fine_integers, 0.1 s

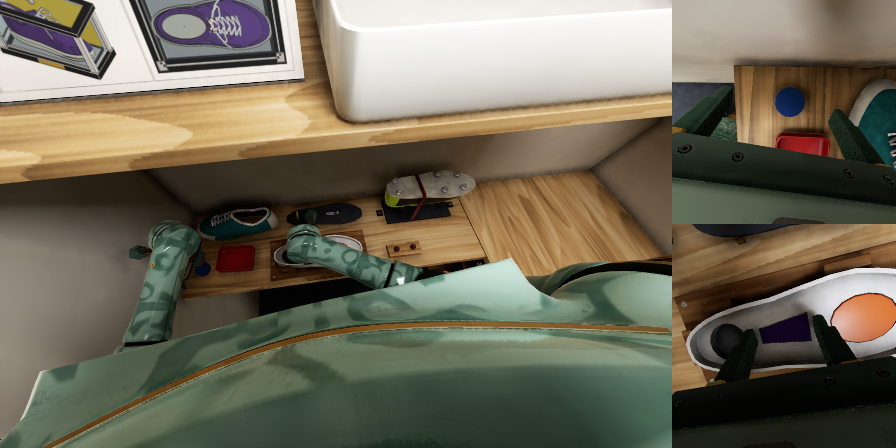R 364 4 48, 31 -3 -95, -8 -100 0, 64. L 381 357 81, 11 37 -92, 96 -29 -1, 110. Base. Camera 87 -14 716, 46 -11 -88, -23 -97 0
36403,423,4777,30879,-1311,4872,6382,38096,35655,8101,-23013,-17087,-4553,11000,0,0,0

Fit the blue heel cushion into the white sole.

36182,-635,7741,30875,-1330,4867,6382,38531,35573,6760,-22592,-17551,-4462,7000,4,-3,0
